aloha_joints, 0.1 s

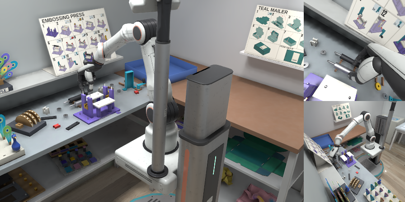R joints 10 14 108 17 33 -34, 660 -23 72, -8 14 -99, 100 0 -8, 18, tips 21 39 177, 22 94 178, 9 62 106, -14 57 94, -31 56 85. Torso joints 401. Base. Camera -752 971 889, 60 -66 -46, -73 -68 2
[0.167, 0.250, 1.887, 0.297, 0.574, -0.598, 0.13, 0.021, 0.039, 0.177, 0.022, 0.094, 0.178, 0.009, 0.062, 0.106, -0.014, 0.057, 0.094, -0.031, 0.056, 0.085, 0.401, 0.000, 0.000, 0.000]

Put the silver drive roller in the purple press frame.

[0.158, 0.254, 1.902, 0.311, 0.549, -0.595, 0.13, 0.021, 0.039, 0.177, 0.022, 0.095, 0.178, 0.009, 0.062, 0.106, -0.015, 0.057, 0.094, -0.030, 0.056, 0.085, 0.401, 0.000, 0.000, 0.000]
